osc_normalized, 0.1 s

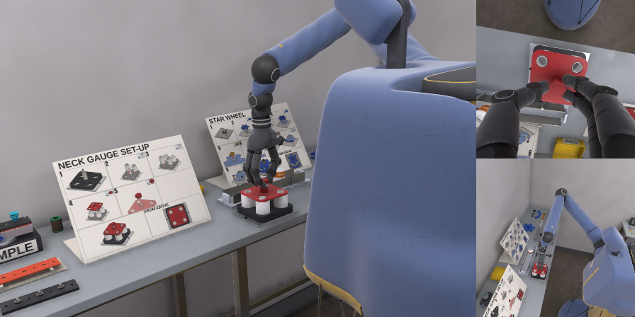R 578 -72 119, 0 0 -100, -9 100 0, 22, tips 0 -22 175, 15 21 177, -15 22 177. Base. Camera -525 840 629, 77 -57 -29, -61 -79 -6

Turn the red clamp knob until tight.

[-0.001, 0.000, 0.004, 0.004, 0.003, -0.285, 0.90, 0.000, 0.000, 0.000, 0.000, 0.000, 0.000, 0.000, 0.000, 0.000, 0.000, 0.000, 0.000]
